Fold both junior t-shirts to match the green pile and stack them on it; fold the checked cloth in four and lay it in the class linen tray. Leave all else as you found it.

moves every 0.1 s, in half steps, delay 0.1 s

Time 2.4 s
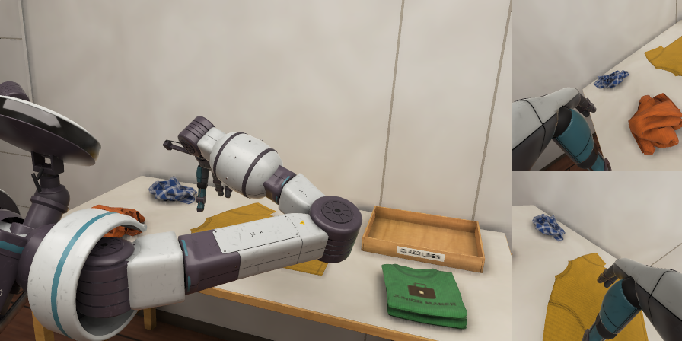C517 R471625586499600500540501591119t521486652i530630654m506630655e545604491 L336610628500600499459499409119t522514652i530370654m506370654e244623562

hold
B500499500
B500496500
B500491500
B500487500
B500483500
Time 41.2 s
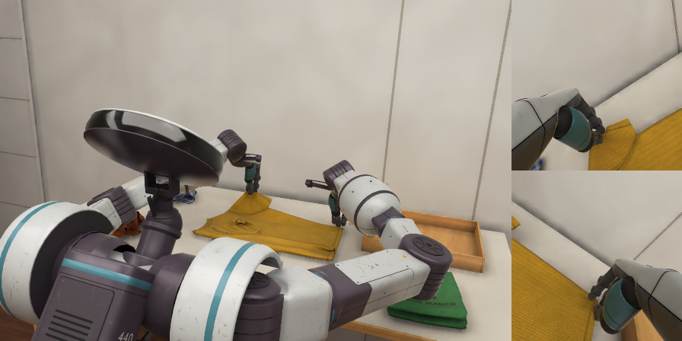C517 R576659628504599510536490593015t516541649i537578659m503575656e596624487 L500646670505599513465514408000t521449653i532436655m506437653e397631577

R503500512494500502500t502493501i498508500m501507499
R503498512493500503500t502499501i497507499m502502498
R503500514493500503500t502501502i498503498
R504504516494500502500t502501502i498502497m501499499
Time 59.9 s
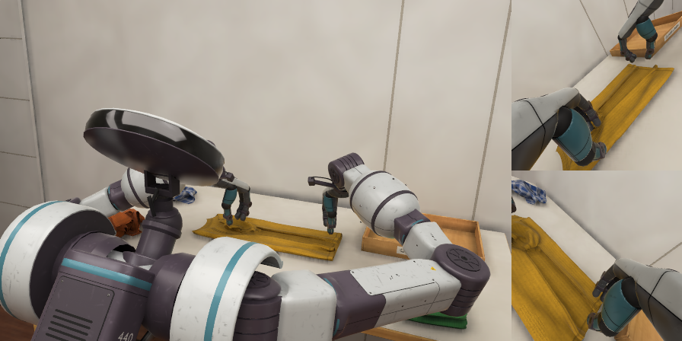C517 R564648599500600500503500600034t522530653i530585654m506585654e607621469 L489646603500600500436500423034t521469653i530415655m506415654e367638570

R500488500500492500500 L511488496
R500496500
hold
hold
R501500502500496500500 L509500496500504500500
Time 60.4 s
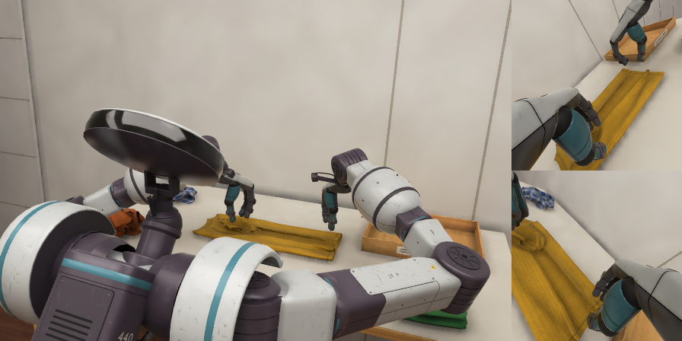C517 R564646599500600500498500600034t522530653i530585654m506585654e607620469 L491644602500600500432500427034t521469653i530415655m506415654e369637571

R501500504500490500500 L521500494500508500500
R505500507500486500500e500492504 L536500492500514500500
R506500509498482501500 L546500490500520500500e532498509
R506500509499476503500 L552500485498524501500e539496510
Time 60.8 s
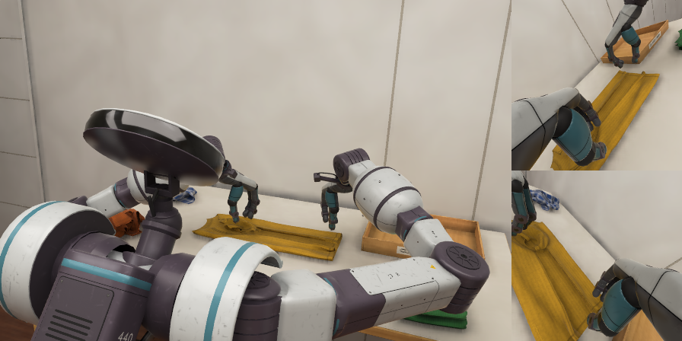C517 R565646600500600500492500600034t522530653i530585654m506585654e606620470 L495644601500600500428500431034t521469653i530415655m506415654e372637572

R504500509501472502500 L557498486500524500500e545498510
R504502511500474500500 L561500484499526498500
R504498511500474500500 L561500484499526498500
R504500511500472500500 L559500485499526498500
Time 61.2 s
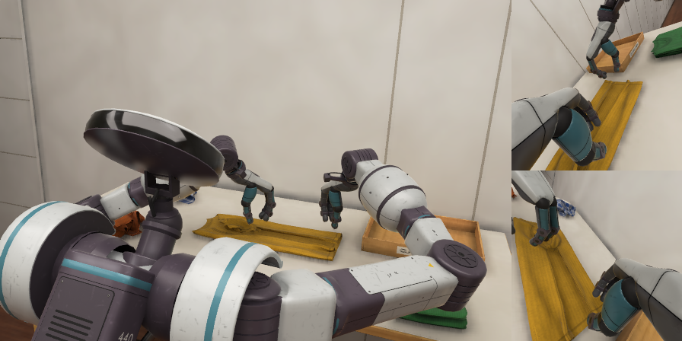C517 R566646602500600500473500596034t522530653i530585654m506585654e605620472 L507643598500600500416500446034t521469653i530415655m506415654e382637574

R507500512500472500500 L559500485500526500500
R507500512500474500500 L557500486500526500500
R506500510500474500500 L557500486500526500500
R506500510500474500500 L557498486499526498500
